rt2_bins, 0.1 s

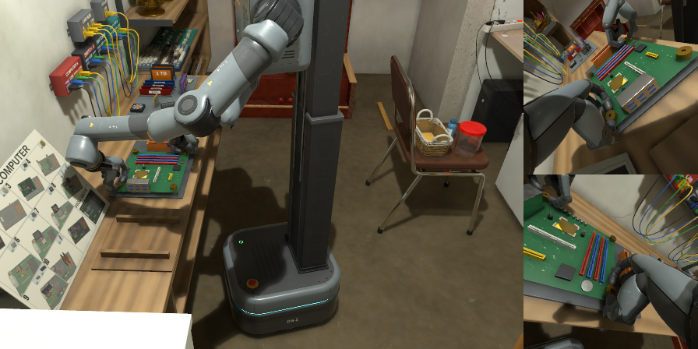R 340 -38 29, 0 0 -100, 84 -54 0, 7, tips 16 30 107, 25 63 108, 6 44 69, -13 40 61. L 559 103 31, 1 0 -100, 38 93 0, 7, tips 17 -30 107, 26 -64 109, 6 -44 67, -13 -41 60. Base. Camera 366 1248 872, -18 -78 -60, -97 23 0

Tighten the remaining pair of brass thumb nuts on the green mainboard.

0 128 128 128 129 128 161 228 128 127 128 128 129 128 128 128 128 128 128 128 128 129 127 128 130 161 229 127 129 128 128 127 128 128 128 128 128 128 128 128 128 128
